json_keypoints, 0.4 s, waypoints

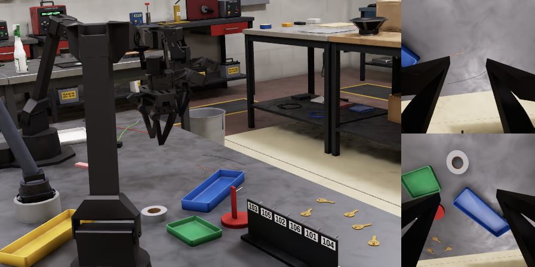R 258 -128 176, -3 -2 -100, 3 100 -2, 66. L 410 152 159, -1 -1 -100, 10 99 -1, 42. Camera -95 -1285 497, 35 90 -26, 92 -38 -6
{"right": {"points": [260.8, -126.3, 295.7, 256.3, -171.4, 176.6, 259.0, -85.5, 174.9]}, "left": {"points": [410.5, 152.9, 279.1, 412.9, 182.6, 158.7, 406.5, 120.4, 159.5]}}

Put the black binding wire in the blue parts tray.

{"right": {"points": [226.8, -189.2, 300.5, 222.0, -235.0, 181.6, 224.9, -149.1, 179.6]}, "left": {"points": [465.9, 162.9, 249.0, 477.7, 180.4, 128.6, 454.2, 140.2, 129.5]}}
